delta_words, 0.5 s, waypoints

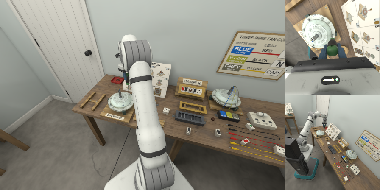R -115 477 715, -1 100 0, 59 0 80, 31. Base. Head -35 43. Camera 706, 0 68 74, 100 0 0

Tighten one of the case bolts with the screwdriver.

R right 1 up 1 near 2 ccw 69 tipright 1 close 9 B500500500 E501500
